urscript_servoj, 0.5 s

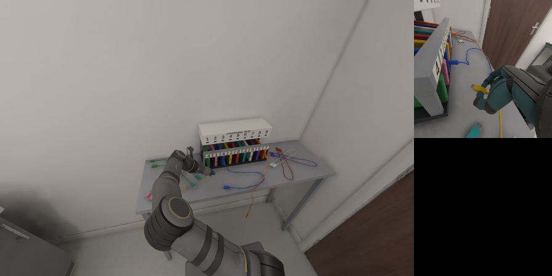R joints -65 57 -63 88 4 72 149, 504 30 916, 42 -32 -85, -62 -79 -1, 3, tips 15 28 90, 15 49 92, 6 38 53. Torso joints 516. Base. Camera 26 141 1504, 79 -17 -59, -21 -98 0
servoj([-1.1339, 1.0033, -1.1017, 1.5386, 0.0737, 1.2503, 2.5964])
rq_move(245)
set_thumb([0.015, 0.028, 0.090])
set_index([0.015, 0.049, 0.092])
set_middle([0.006, 0.038, 0.053])
set_torso([0.516])
set_base([0.000, 0.000, 0.0000])

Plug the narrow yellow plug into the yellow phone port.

servoj([-1.1337, 1.0061, -1.1002, 1.5336, 0.0742, 1.2538, 2.5978])
rq_move(255)
set_thumb([0.015, 0.032, 0.089])
set_index([0.016, 0.044, 0.089])
set_base([-0.041, -0.054, 0.0011])
